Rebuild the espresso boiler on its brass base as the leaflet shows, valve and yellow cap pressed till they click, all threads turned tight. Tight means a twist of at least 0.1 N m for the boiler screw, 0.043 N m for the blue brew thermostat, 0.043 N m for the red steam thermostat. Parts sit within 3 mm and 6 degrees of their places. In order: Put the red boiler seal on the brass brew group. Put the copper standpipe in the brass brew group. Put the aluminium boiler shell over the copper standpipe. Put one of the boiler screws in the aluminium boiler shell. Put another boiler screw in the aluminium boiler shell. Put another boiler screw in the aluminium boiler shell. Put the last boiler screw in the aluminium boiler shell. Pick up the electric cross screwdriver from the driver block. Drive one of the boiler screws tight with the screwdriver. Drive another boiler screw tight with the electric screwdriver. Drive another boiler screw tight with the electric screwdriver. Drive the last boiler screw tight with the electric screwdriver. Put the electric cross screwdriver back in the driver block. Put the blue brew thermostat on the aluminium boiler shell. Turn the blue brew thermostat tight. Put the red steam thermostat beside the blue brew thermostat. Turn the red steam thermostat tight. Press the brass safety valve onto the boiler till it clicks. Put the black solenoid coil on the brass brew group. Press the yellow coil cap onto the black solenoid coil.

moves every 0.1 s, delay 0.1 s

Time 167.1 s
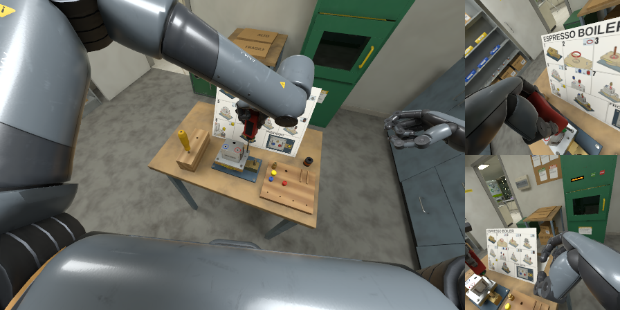C557 R599578316425564518523500597007t517529608i525563609m506544574r487541567e614526199 L515595346500600501573500431035t524482624i526429625m506433624r486457557e451511309 E505556

hold
L499499501500498500500t494452480
L499498501500493500500
L499497501500490500500
L499496500500490500500
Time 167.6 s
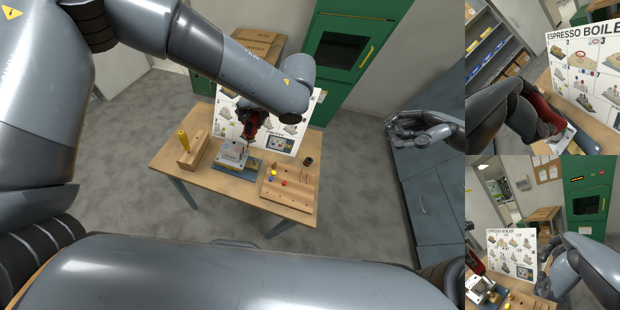C557 R599578316425564518524500597007t517529608i525563609m506544574r487541567e613526199 L515594346500600500579500438035t519482624i526429625m506431625r486457557e453512309 E505556

L500495499501492500500t498453480i498525491m500521490
L500494499501495500500
L499493500500497499500
L499492500500498499500m500524489
L499490499
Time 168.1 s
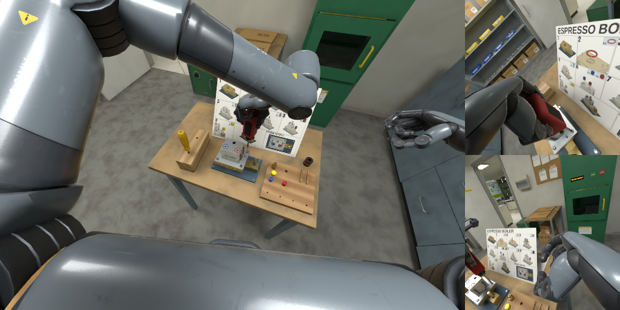C557 R599578315425564518524501597007t517529608i525563609m506544574r487541567e613526199 L515594346500600500587500450035t513481623i526430625m506429625r486457557e455513309 E505556

L500488498501500500500t509453480i498525491m500525489
hold
L501488498
hold
hold
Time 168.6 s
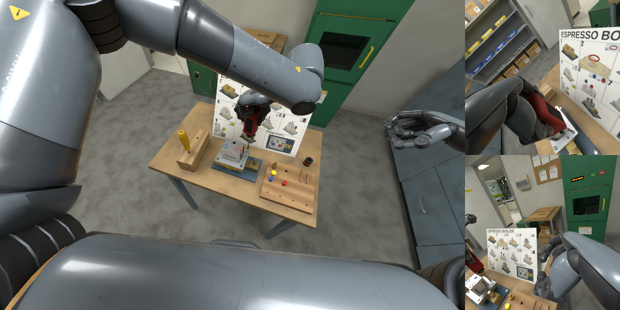C557 R599578316425564518524500597007t517529608i525563609m506544574r487541567e614526200 L515591346500600501587501451035t514481623i526430625m506429625r486457557e456512309 E505556

hold
hold
L499500499
L499500498
hold
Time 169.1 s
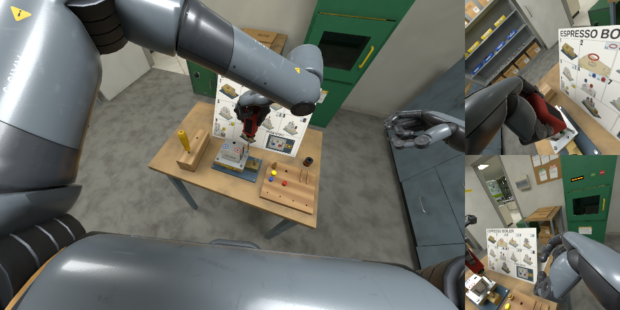C557 R599578316425564518523500597007t517529608i525563609m506544574r487541567e614526199 L515592346500600501587500450035t514481623i526430625m506429625r486457557e456512309 E505556

hold
L498489504
L495479509
L485478519
L473483526e479493498
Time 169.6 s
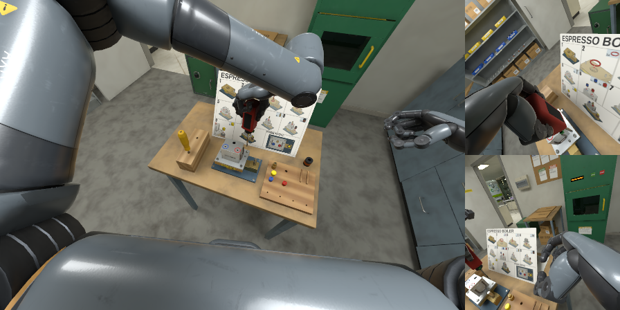C557 R599578316425564518524500597007t517529608i525563609m506544574r487541567e614526199 L513586349500600501587500450035t514481623i526430625m506429625r486457557e454511308 E505556

L461491523e470493497
L455498514t507453480e464494496
L461506503501500500500e468497496
L472512496e477500497
L485515493
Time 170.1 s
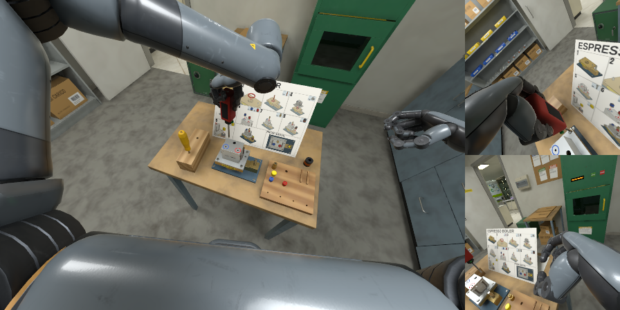C557 R599578316425564518523500597007t517529608i525563609m506544574r487541567e614526199 L494586357500600501587500450035t514481623i526430625m506429625r486457557e439508307 E505556

L495513492
L499507495
L500502498
hold
hold
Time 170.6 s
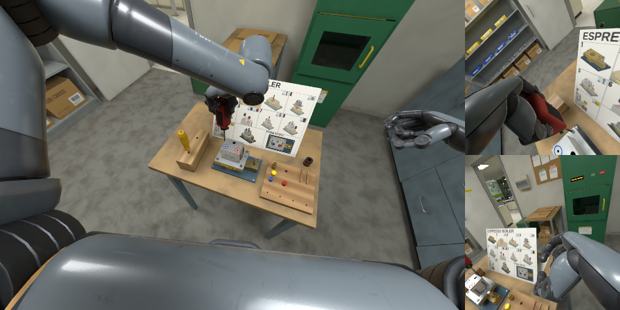C557 R599578316425564518523500597007t517529608i525563609m506544574r487541567e614526199 L491591354500600502587501450035t514481623i526430625m506429625r486457557e435509307 E505556

hold
hold
L501498500
L501497500
hold
hold
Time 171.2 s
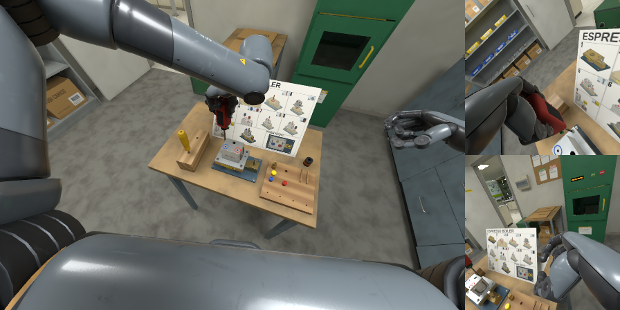C557 R599578316425564518524500597007t517529608i525563609m506544574r487541567e614526199 L491590354500600502587501450035t514481623i526430625m506429625r486457557e435509307 E505556

hold
L498501500t506454480
L496503500
L497504500
L499504500
hold
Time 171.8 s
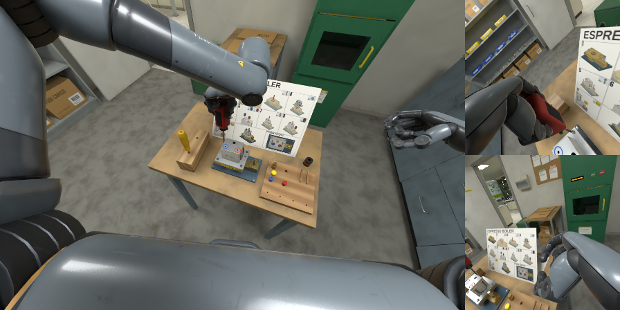C557 R599578316425564518524500597007t517529608i525563609m506544574r487541567e614526199 L490592355500600501587501451035t512481623i526430625m506429625r486457557e435510307 E505556

hold
hold
L500499499
L499502499
L499505500500501500500
L500507500
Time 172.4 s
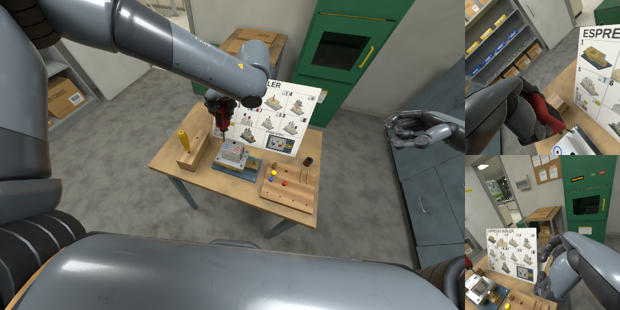C557 R599578316425564518524500597007t517529608i525563609m506544574r487541567e614526200 L490593355500600502587501450035t512481623i526430625m506429625r486457557e435510308 E505556

hold
L499508500499501500500
hold
hold
L499508498499501500500
